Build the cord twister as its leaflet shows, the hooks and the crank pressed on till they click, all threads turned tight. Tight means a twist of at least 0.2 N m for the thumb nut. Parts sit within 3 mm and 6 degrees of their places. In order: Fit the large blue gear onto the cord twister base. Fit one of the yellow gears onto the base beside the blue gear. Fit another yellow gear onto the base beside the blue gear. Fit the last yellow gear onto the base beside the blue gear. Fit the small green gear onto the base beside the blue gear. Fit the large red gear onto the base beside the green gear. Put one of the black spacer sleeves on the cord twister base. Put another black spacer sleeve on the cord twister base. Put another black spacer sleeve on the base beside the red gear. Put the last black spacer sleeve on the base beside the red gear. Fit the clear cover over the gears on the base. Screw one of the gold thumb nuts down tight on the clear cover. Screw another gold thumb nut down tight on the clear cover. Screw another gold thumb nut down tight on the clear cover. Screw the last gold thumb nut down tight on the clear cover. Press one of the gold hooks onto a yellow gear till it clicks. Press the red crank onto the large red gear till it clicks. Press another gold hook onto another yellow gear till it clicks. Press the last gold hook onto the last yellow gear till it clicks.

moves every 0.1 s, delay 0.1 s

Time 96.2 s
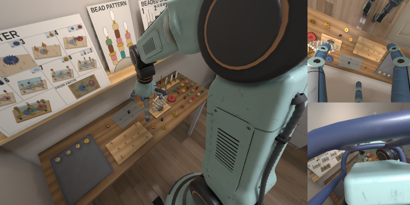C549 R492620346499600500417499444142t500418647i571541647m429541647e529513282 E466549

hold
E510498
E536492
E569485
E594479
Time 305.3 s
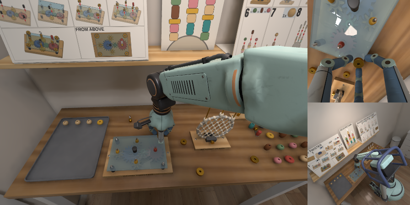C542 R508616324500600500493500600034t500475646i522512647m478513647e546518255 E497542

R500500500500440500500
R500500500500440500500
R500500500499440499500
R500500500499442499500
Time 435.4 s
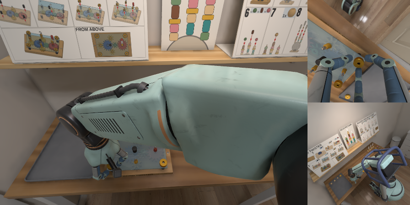C542 R465616294500600500404500471035t500474646i521513647m478512647e533520254 E497542

R500500500500440500500
R500500500500441500500
R500500500500440499500
R500500500500440499500
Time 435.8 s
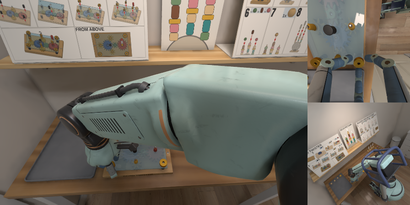C542 R465616294500600500463500407035t500474646i521513647m478512647e534520254 E497542

R500500500500439500500
R500500500500440500500
R500500500500446500500
R500500500500465500500
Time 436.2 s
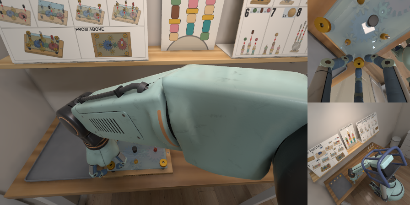C542 R464616294500600500559500419035t500474646i521513647m478512647e533520254 E497542

R500500500500488500500
hold
R500500500
Rt500505500i496497500m505498500
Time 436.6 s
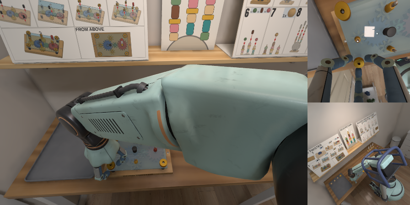C542 R464616294500600500574500433035t500474646i521513647m478512647e533520254 E497542

hold
Ri495497500m505498500
Rt500505500i495497500m505497500
Ri495497500m505497500
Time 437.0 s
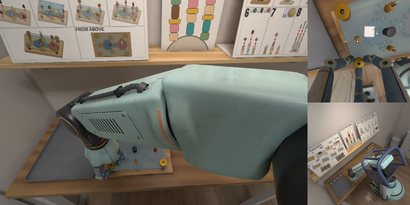C542 R465616294500600500574500433024t500480646i517510647m483510647e533520254 E497542

Rt500501500i498499499m502499499
Rt500504498i492496496m508496496
Rt500509495i486492492m514492492
R500500500500504500500t500513494i482490490m518490490
R500500500500525500500m517490490
R500500500500547501500
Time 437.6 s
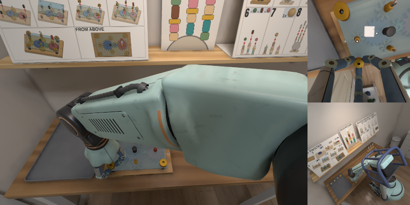C542 R465616294500600500569500428021t500482646i516509647m484509647e533520254 E497542

R500500500501558501500
R500499500500559500500m516490491
R500499500500560500500
R500500500500559500500
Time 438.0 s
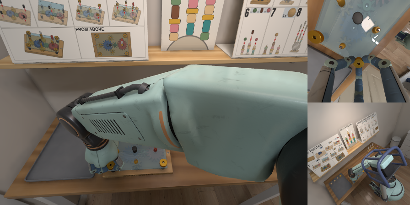C542 R465616294500600500502500400021t500481646i516508647m485509646e534520254 E497542

R500500500500560500500
R500500500500560500500
R500500500500559500500
R500500500500560501500
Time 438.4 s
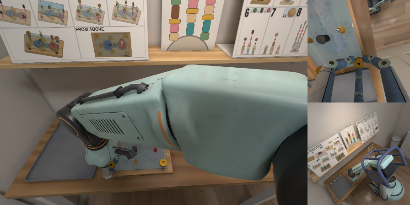C542 R465616294500600500424500435021t500481646i516508647m485509646e533520254 E497542

R500500500500560501500
R500499500500560500500
R500500500500560500500
R500500500500559500500
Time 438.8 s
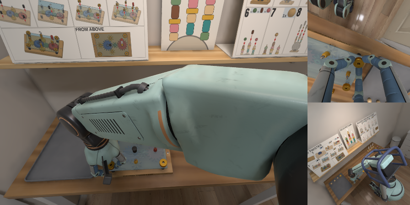C542 R465616294500600500405500530021t500481646i516508647m485509646e533520254 E497542

R500499500500560501500
R500500500500560501500i482492491m515490491
R500500500500559500500
R500500500500560500500
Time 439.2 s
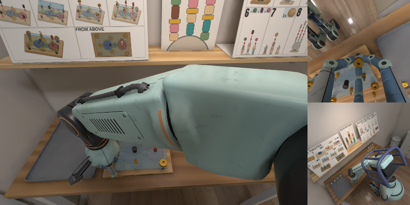C542 R465616294500600500454500589021t500481646i516508647m484509646e533520254 E497542

R500499500501560500500
R500499500501559500500
R500500500500559501500
R500500500500561501500
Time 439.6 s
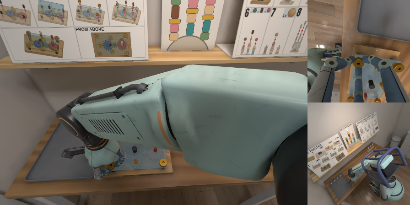C542 R465616294500600500550500586021t500482646i516509647m484509647e533520254 E497542

R500500500500560500500
R500500500500560500500
R500500500500559500500
R500499500500555500500
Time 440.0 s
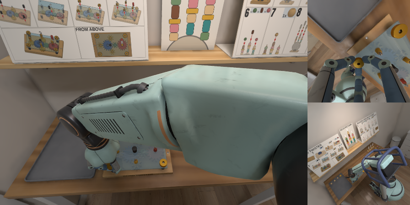C542 R465616294500600500597500524021t500482646i515509647m484509647e533520254 E497542

R500499500500534500500
R500500500501512500500
hold
hold
